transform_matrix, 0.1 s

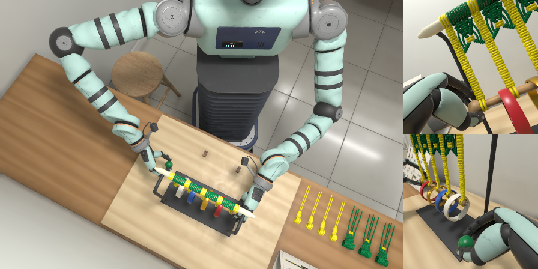R 457 -252 907, -2 68 -73, 100 -6 -8, 18, tips 13 23 104, 18 53 105, 4 55 105. L 618 -23 937, 43 -53 -73, -81 12 -57, 17, tips 13 -24 104, 18 -54 105, 3 -54 105. Base. Camera 659 -131 1895, -30 -1 -95, -1 100 0
right matrix: 0.093 0.996 -0.017 0.457 0.730 -0.056 0.681 -0.252 0.677 -0.076 -0.732 0.907; gripper: 0.018; thumb: 0.013 0.023 0.104; index: 0.018 0.053 0.105; middle: 0.004 0.055 0.105
left matrix: -0.392 -0.814 0.430 0.618 -0.837 0.121 -0.533 -0.023 0.382 -0.569 -0.729 0.937; gripper: 0.017; thumb: 0.013 -0.024 0.104; index: 0.018 -0.054 0.105; middle: 0.003 -0.054 0.105
base: 0.000 0.000 0.000

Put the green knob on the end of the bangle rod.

right matrix: 0.051 0.996 0.075 0.469 0.554 -0.091 0.828 -0.263 0.831 -0.001 -0.556 0.915; gripper: 0.004; thumb: 0.014 0.033 0.101; index: 0.017 0.047 0.103; middle: 0.004 0.052 0.104
left matrix: -0.392 -0.813 0.430 0.617 -0.837 0.121 -0.534 -0.024 0.382 -0.569 -0.728 0.937; gripper: 0.003; thumb: 0.016 -0.041 0.099; index: 0.017 -0.043 0.101; middle: 0.004 -0.049 0.103
